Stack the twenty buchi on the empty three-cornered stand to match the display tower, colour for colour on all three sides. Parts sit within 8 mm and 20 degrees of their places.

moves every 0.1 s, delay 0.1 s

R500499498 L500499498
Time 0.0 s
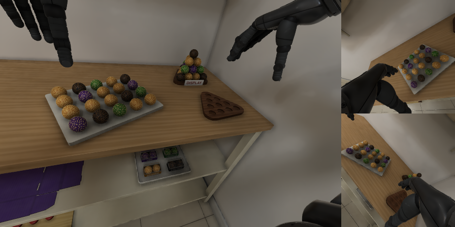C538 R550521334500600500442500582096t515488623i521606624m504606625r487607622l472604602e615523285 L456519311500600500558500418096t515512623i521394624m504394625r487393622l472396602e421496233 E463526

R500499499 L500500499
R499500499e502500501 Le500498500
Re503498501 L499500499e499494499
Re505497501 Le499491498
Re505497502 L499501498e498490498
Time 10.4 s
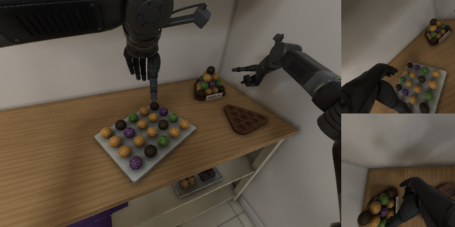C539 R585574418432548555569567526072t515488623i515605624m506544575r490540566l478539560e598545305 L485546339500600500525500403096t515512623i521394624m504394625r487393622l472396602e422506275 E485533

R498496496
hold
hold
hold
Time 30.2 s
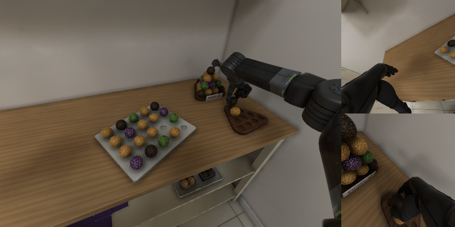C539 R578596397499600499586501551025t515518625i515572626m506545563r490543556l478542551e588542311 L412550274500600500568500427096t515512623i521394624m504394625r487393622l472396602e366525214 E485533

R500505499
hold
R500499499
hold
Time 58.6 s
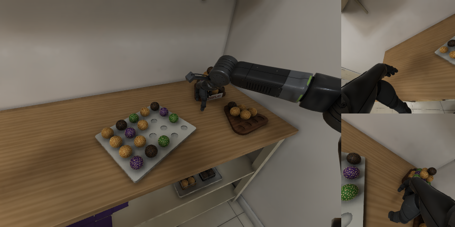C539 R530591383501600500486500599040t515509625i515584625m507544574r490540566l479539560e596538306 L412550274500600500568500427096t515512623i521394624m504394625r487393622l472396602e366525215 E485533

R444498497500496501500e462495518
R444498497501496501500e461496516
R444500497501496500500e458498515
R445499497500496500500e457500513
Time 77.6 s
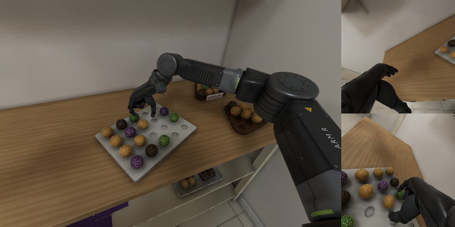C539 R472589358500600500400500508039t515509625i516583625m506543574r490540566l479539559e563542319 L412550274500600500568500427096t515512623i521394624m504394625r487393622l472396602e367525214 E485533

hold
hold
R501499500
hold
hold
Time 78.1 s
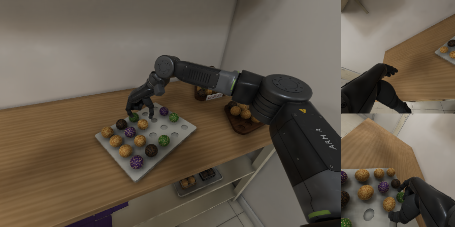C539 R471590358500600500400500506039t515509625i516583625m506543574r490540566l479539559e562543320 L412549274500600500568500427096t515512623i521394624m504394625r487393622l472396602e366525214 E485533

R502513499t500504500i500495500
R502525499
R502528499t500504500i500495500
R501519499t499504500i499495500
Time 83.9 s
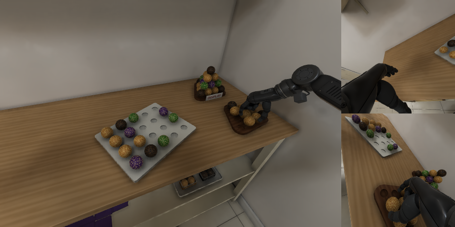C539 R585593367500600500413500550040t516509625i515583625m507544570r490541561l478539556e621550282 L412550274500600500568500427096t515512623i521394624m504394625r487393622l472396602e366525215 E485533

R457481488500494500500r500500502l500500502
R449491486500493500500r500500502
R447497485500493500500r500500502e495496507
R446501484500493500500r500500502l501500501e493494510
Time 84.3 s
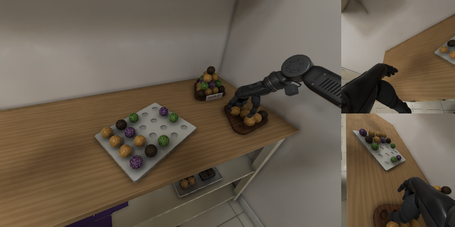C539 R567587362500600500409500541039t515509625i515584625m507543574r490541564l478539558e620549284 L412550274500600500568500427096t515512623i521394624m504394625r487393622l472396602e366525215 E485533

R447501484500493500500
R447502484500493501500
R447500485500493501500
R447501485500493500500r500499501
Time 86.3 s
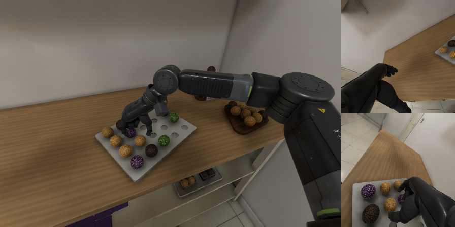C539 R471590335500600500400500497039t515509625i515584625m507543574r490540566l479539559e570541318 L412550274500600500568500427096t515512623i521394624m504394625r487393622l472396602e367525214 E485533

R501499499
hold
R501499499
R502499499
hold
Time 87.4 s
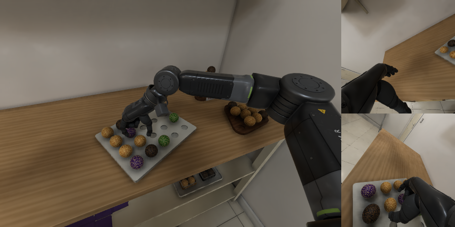C539 R472594335500600500400500497037t515510625i515581625m507543574r490540566l479539559e571544318 L412550274500600500568500427096t515512623i521394624m504394625r487393622l472396602e366525215 E485533

R502519500t500503500i500495500
R501510499t500503500i500495500
Rt500503500i500495500
R501499499501500500500t500504500i500495500
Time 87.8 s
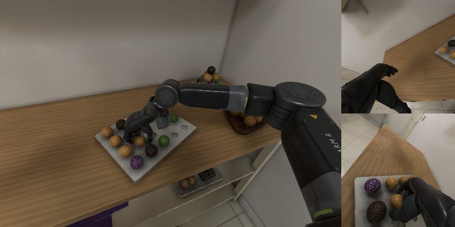C539 R472601335500600499400500497031t515513625i515576625m507543574r490540566l479539559e571547318 L412550274500600500568500427096t515512623i521394624m504394625r487393622l472396602e366525214 E485533

Rt500505500i500495500
Rt500505500i500495500
Rt500503499i500497499
Rt501507499i501493499m500500498r500501498l500500498
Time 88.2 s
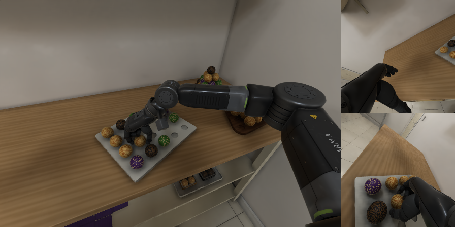C539 R472601335500600500400500497026t515516625i515572626m507543574r490540566l479539559e571547318 L412550274500600500568500427096t515512623i521394624m504394625r487393622l472396602e366525215 E485533

Rt501509498i501492498m500500497r500500497
R501494499t501510499i501491499m500500497r500500497l501500497
R502485500i501491498m500500497r500500497e500490499
R510477503500503500500t500509499m500500497r500500497l501500498
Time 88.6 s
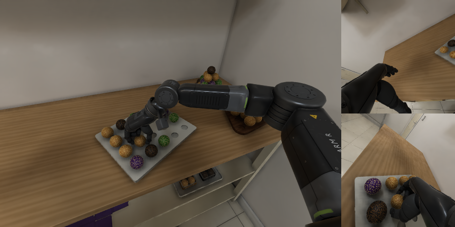C539 R472601335500600500400500497024t515518624i515571625m507543571r490540564l479539557e571547318 L412550274500600500568500427096t515512623i521394624m504394625r487393622l472396602e366525214 E485533

R524473507500506500500m500500497r500500497l500500498
R538477512500510501500
R549485516500513501500m500500497r500500497l500500498e541493484
R554493518500515500500e542495481
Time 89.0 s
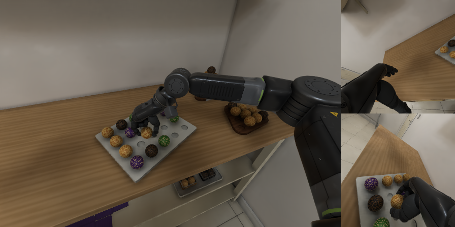C539 R481591338500600500400500505023t515518624i515570625m507543567r490540560l479539554e579542315 L412550274500600500568500427096t515512623i521394624m504394625r487393622l472396602e367525215 E485533

R556496520500516500500m500500497r500501498l500501498e541500479
R555497519500517500500e539501477
R555498519500516499500
R555498519500516499500m500501499r499501499l500501499
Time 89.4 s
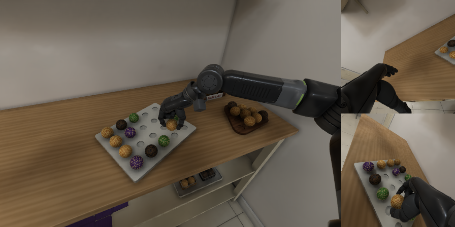C539 R503590346499600501404499528023t515518624i515570625m507543564r491541558l479540552e597541306 L412550274500600500568500427096t515512623i521394624m504394625r487393622l472396602e366525214 E485533

R555498519499516500500
R555498519500516500500
R555498520500516500500m500501499r500501499l500501499e524504477
R555498519500516499500e520501478
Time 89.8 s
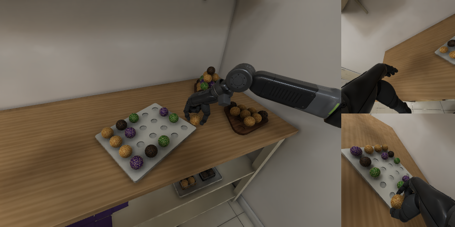C539 R526589355499600500413499549024t515518624i515570625m507544563r490541557l478541551e609544296 L412550274500600500568500427096t515512623i521394624m504394625r487393622l472396602e366525215 E485533

R554498519500516499500e518503479
R555497520500516500500e516503480
R555499519500516500500
R554500519500516499500
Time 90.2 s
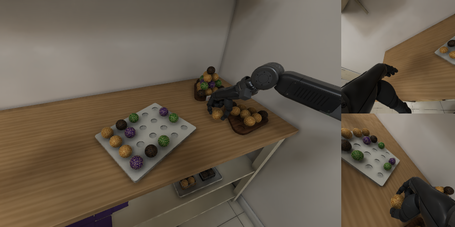C539 R549589363499600500427500568024t515518624i515570625m507545562r490542556l478542551e617545287 L412550274500600500568500427096t515512623i521394624m504394625r487393622l472396602e366525215 E485533

R552506518500516499500
R544513516500515500500
R530521511500512500500
R516522506500508499500
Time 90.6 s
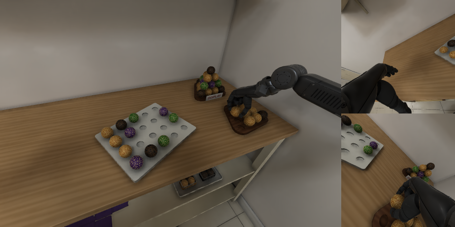C539 R571592370499600500445500583024t515518624i515570625m507545562r490542556l478542551e621548282 L412550274500600500568500427096t515512623i521394624m504394625r487393622l472396602e366525215 E485533

R506517502
R500509500
hold
R499499499501500500500
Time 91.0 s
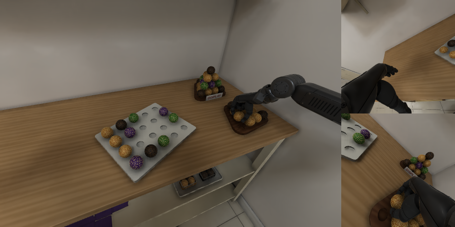C539 R575599372500600499451500587024t515518624i515570625m507545562r490542556l478542551e621550281 L412550274500600500568500427096t515512623i521394624m504394625r487393622l472396602e366525215 E485533

hold
hold
R501502501t500504499i500496499
R502505502t500501500i500499500
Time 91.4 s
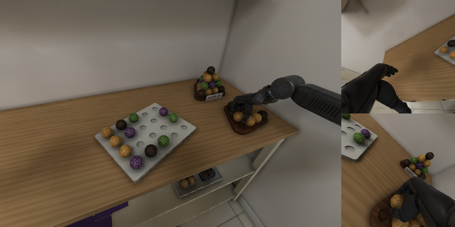C539 R575600372500600500451500587024t515518624i515570625m507545562r490542556l478542551e621550281 L412550274500600500568500427096t515512623i521394624m504394625r487393622l472396602e366525215 E485533

R501504501t500499500i500501500
Rt500499500i500502500
Rt500498500i500502500
R499497499t500497500i500502500
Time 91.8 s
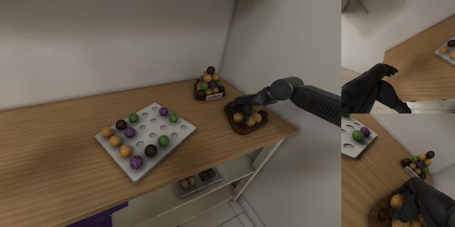C539 R576601373500600500451500587027t515516624i515572625m507545562r490542556l478542551e621550281 L412550274500600500568500427096t515512623i521394624m504394625r487393622l472396602e366525215 E485533

R499490499t500493500i500509500m500499504r500500503l500498503
R496482498i500511500m500498507r500499504
R486476493500496500500m500499509r500497504l501498506
R474474487500492500500r500499505l500500504e499492502
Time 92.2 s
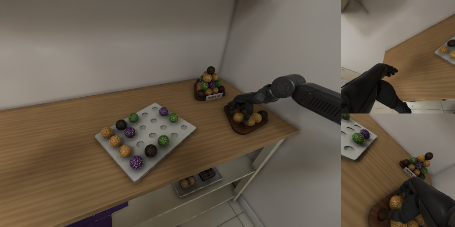C539 R575598372500600500451500587037t515510624i515581625m507544566r490542559l478540553e621549281 L412550274500600500568500427096t515512623i521394624m504394625r487393622l472396602e366525215 E485533

R462481480500488500500m500500504r500500504l500500502e498491503
R454489476500485500500m500500503r500501503l500500502
R449496474500483500500r500500502
R449499474500483500500r500500502
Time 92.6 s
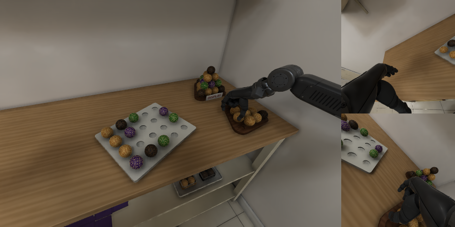C539 R561590365500600501437499578040t515509624i515584625m507543573r490540564l478540557e620546282 L412550274500600500568500427096t515512623i521394624m504394625r487393622l472396602e366525215 E485533

R450500475499484500500l501500501
R450499475499484500500
R449499474500483500500e484493519
R449500474500483500500l500499501e482492520
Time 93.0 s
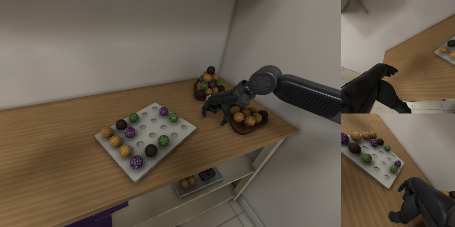C539 R540590354500600500421500561040t515509624i515584625m507543574r490540566l479540559e616546288 L412549274500600500568500427096t515512623i521394624m504394625r487393622l472396602e366525215 E485533

R450499474500484501500e480494521
R451500474500484501500e479495521
R450499475500484500500e475494523
R450499474500483500500e471493524
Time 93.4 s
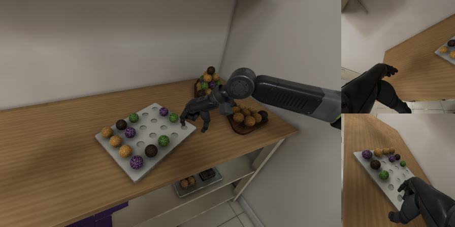C539 R518590344500600500408500540040t515509624i515584625m507543574r490540566l479539560e608543297 L412550274500600500568500427096t515512623i521394624m504394625r487393622l472396602e366525215 E485533

R450500474500483500500
R451500475500484501500
R454499477500484501500
R460499479500484501500
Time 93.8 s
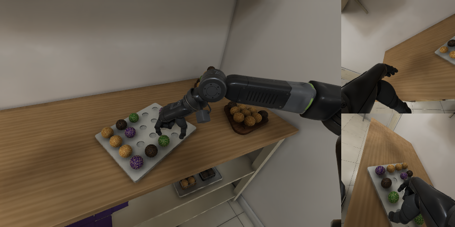C539 R497590333501600501401500517040t515509624i515584625m507543574r490540566l479539560e595541307 L412550274500600500568500427096t515512623i521394624m504394625r487393622l472396602e366525215 E485533

R470500484500488500500e473497513
R480499489500492500500
R490499493
R498499497
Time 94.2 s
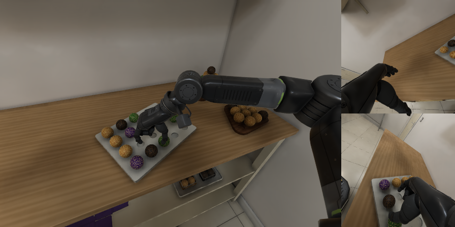C539 R484591327501600501400501498040t515509624i515584625m507543574r490540566l479539560e584540313 L412550274500600500568500427096t515512623i521394624m504394625r487393622l472396602e366525215 E485533

R501499499500500501500
hold
R501501500t500502500i500497500
R502513499t500505500i500495500
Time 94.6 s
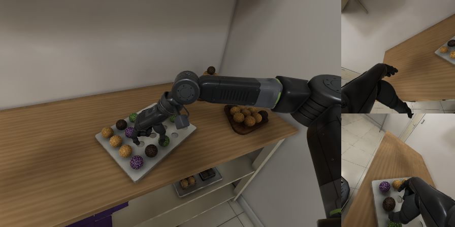C539 R483591326500600500400500497040t515509624i515584625m507543574r490540566l479539560e583540314 L412550274500600500568500427096t515512623i521394624m504394625r487393622l472396602e366525215 E485533

R502524499i500495500
R502526499t500504500i500495500
R502520499t500504500i500495500
R501511499i500495500
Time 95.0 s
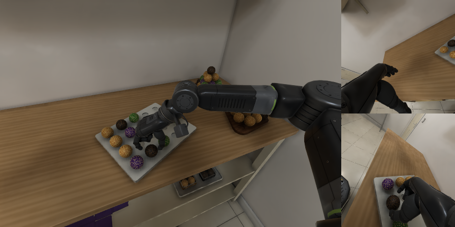C539 R483599326500600500400500497032t515513624i515578625m507543574r490540566l479539560e583544314 L412550274500600500568500427096t515512623i521394624m504394625r487393622l472396602e366525215 E485533

Rt500504500i500495500
Rt500499500i500495500
Ri500498500
R501498500t501505499i501497499m500500499
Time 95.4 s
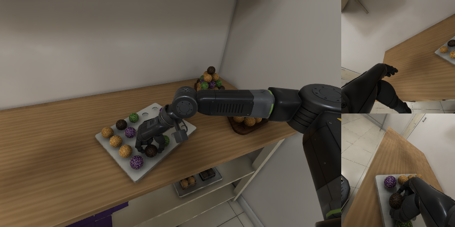C539 R483602326500600500400500497028t515515625i515573625m507543574r490540566l479539560e583546314 L412550274500600500568500427096t515512623i521394624m504394625r487393622l472396602e366525215 E485533

R501491500t501511499i501494499m500500497r500500497l501501498
R503481500i501493499e502490498
R510471502500502500500i500492499m500500497r500500497l501500497e507486495
R519466505499504500500t500508499i500491498m500500497r500500497l500500497e515486491
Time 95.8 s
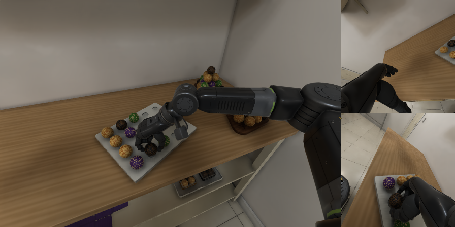C539 R484597326500600500400500498025t515518624i515573625m507543571r490540563l479540558e585542313 L412550274500600500568500427096t515512623i521394624m504394625r487393622l472396602e366525214 E485533

R532472511499506500500m500500497r500500497e528491485
R544481516500507500500m500500497r500500497l500500498e534498481
R551491519500508500500m500500497r500500497l500501498e539505477
R553497519500509500500e536507476
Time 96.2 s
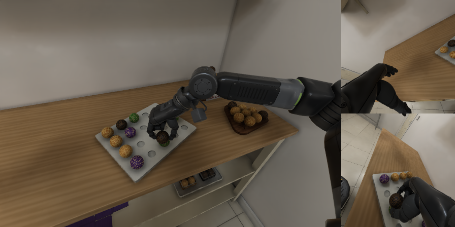C539 R496587331500600500400500505025t515518624i515572625m507543568r490540560l479539555e594540308 L412550274500600500568500427096t515512623i521394624m504394625r487393622l472396602e366525215 E485533

R553501519500508500500m500500497r500501498l500501498e533507475
R552501519500508500500e530508475
R552500519500508499500e527507475
R552501519500508499500t500509499i502492499m500501498r499501499l500501499e524508476
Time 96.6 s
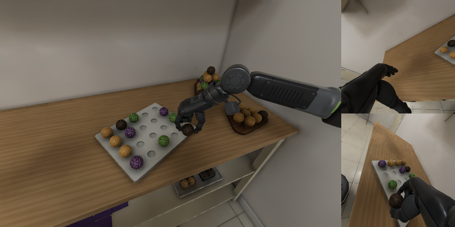C539 R517587339499600500402499517025t515518624i514571625m507544564r490541558l478541552e608543297 L412550274500600500568500427096t515512623i521394624m504394625r487393622l472396602e366525215 E485533

R552500520500508500500e520507478
R552501520500509500500e518506478
R553500520500509499500m500501500r500501499l500500499e515504480
R551500519500508499500
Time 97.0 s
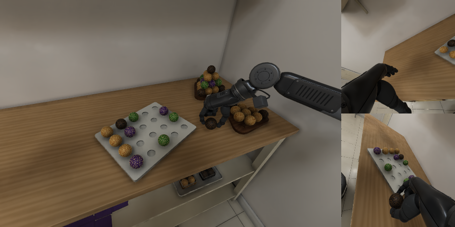C539 R540587347499600500405499530025t515518624i516572625m507545563r490542557l478542552e617546287 L412549274500600500568500427096t515512623i521394624m504394625r487393622l472396602e366525214 E485533

R552502519500508499500
R551502519500508500500
R550506519500509500500
R546512517500508500500
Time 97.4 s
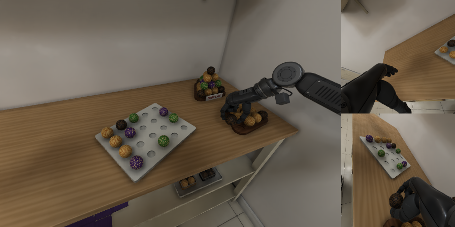C539 R561589355499600500409499541025t514518624i516572625m507545563r490543556l478542551e621549281 L412550274500600500568500427096t515512623i521394624m504394625r487393622l472396602e366525215 E485533

R533519513500507499500
R520523508500506499500
R509520503
R502513501
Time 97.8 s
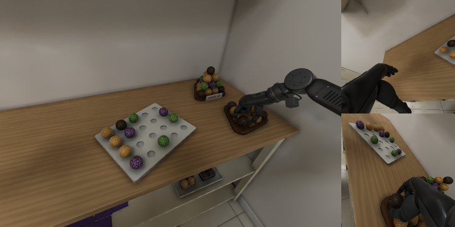C539 R576596361499600499414500550025t514518624i516572625m507545563r490543556l478542551e623551279 L412550274500600500568500427096t515512623i521394624m504394625r487393622l472396602e366525215 E485533

R499505499
R499501499
hold
hold
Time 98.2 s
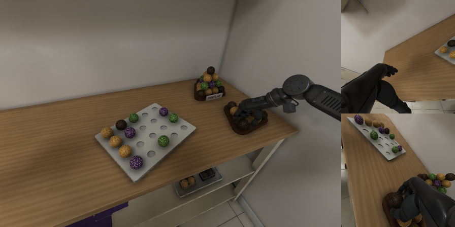C539 R577600361500600500414500551025t514518624i516572625m507545563r490543556l478542551e623552278 L412550274500600500568500427096t515512623i521394624m504394625r487393622l472396602e366525215 E485533

hold
Rt502508499r500501500
R498498500
hold
hold
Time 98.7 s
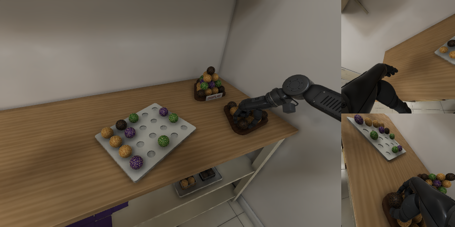C539 R577600361500600500414500551026t516518624i516572625m507545563r490543556l478542551e623552279 L412550274500600500568500427096t515512623i521394624m504394625r487393622l472396602e366525215 E485533

R499499500
hold
Rt500506499i500494499
R500502500t500502500i500498500
R501504501t500499500i500501500
R501504501t500499500i500501500
